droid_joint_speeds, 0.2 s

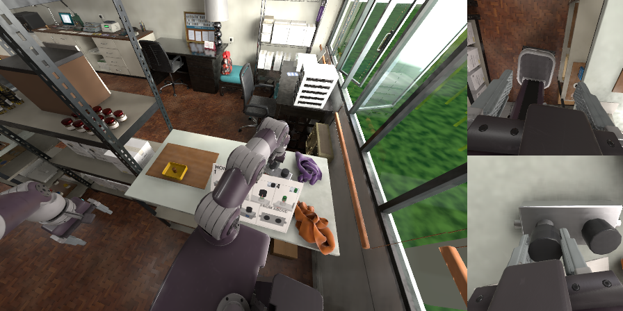R joints 104 60 17 64 0 38 -12, -60 -669 89, 0 1 -100, -100 4 0, 43. L joints -29 33 5 86 0 55 29, 459 -35 313, 0 0 -100, 0 -100 0, 94. Torso joints 864. Base. Head -69 52. Camera -32 -75 874, 22 -58 -79, -93 -36 0

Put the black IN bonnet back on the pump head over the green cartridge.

[0.00, 0.09, 0.00, -0.06, 0.00, -0.03, 0.00, 0.64, 0.00, 0.00, 0.00, 0.00, 0.00, 0.00, 0.00, 0.00, 0.000, 0.000, 0.000, 0.00, 0.00, 0.00]
